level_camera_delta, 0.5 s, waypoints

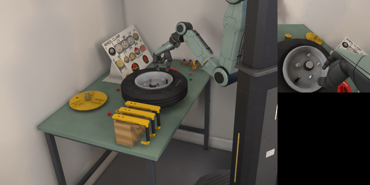R 76 735 1636, 0 100 0, -93 0 36, 18, tips 19 30 149, 20 82 150, 8 52 89, -13 48 79. Base. Camera 1647, -4 47 88, 100 8 0

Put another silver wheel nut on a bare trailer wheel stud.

R608503656501511500501t500500500i500500500m500500500r500500500 B500500500
